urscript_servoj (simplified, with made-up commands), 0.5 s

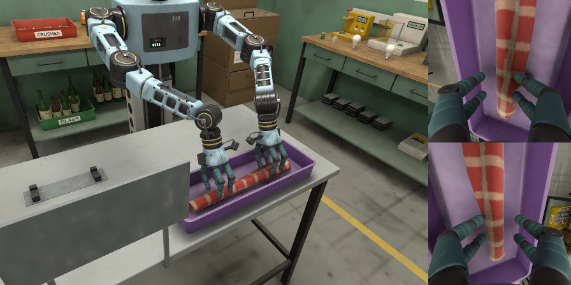R joints 75 8 -91 41 69 -60 39, 674 -98 52, 35 1 -94, 94 1 35, 49, tips 19 -33 131, 19 33 131, -19 33 131, -19 -32 131. L joints 77 11 -96 45 73 -59 41, 673 120 52, 34 0 -94, -94 -1 -34, 46, tips 18 31 131, 19 -32 131, -19 -32 131, -19 31 131. Torso joints 718. Base. Camera 1205 -506 673, -67 48 -56, 54 84 6
right: servoj([1.3078, 0.1336, -1.5896, 0.7241, 1.2078, -1.0515, 0.6862])
right: rq_move(142)
right: set_thumb([0.019, -0.033, 0.131])
right: set_index([0.019, 0.033, 0.131])
right: set_middle([-0.019, 0.033, 0.131])
right: set_ring([-0.019, -0.032, 0.131])
left: servoj([1.3452, 0.1987, -1.6781, 0.7864, 1.2821, -1.0296, 0.7115])
left: rq_move(149)
left: set_thumb([0.018, 0.031, 0.131])
left: set_index([0.019, -0.032, 0.131])
left: set_middle([-0.019, -0.032, 0.131])
left: set_ring([-0.019, 0.031, 0.131])
set_torso([0.718])
set_base([0.000, 0.000, 0.0000])

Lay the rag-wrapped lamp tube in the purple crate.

right: servoj([1.4595, 0.3918, -1.6030, 1.2724, 1.2085, -1.2457, 0.9403])
right: rq_move(97)
right: set_thumb([0.019, -0.043, 0.131])
right: set_index([0.019, 0.043, 0.131])
right: set_middle([-0.019, 0.043, 0.131])
right: set_ring([-0.019, -0.043, 0.131])
left: servoj([1.4958, 0.4503, -1.6544, 1.3089, 1.2496, -1.2228, 0.9432])
left: rq_move(97)
left: set_thumb([0.018, 0.043, 0.131])
left: set_index([0.019, -0.043, 0.131])
left: set_middle([-0.019, -0.043, 0.131])
left: set_ring([-0.019, 0.043, 0.131])
set_torso([0.720])
